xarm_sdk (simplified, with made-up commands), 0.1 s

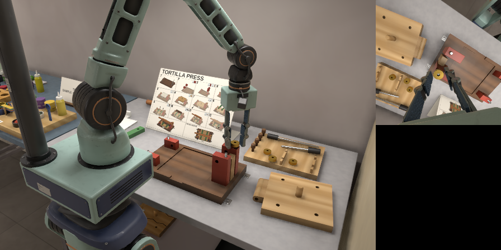R 365 -234 1007, 1 -1 -100, -72 70 -1, 38. Base. Camera -441 -556 1500, 75 47 -45, 53 -85 0
arm.set_servo_cartesian([364.7, -233.9, 1007.4, -179.5, 0.0, -134.2])
arm.set_gripper_position(236)
base.move(0.0, 0.0, 0.0)

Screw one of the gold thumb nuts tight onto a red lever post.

arm.set_servo_cartesian([364.7, -233.9, 1007.4, -180.0, -0.2, -107.7])
base.move(-0.1, -0.1, 0.0)
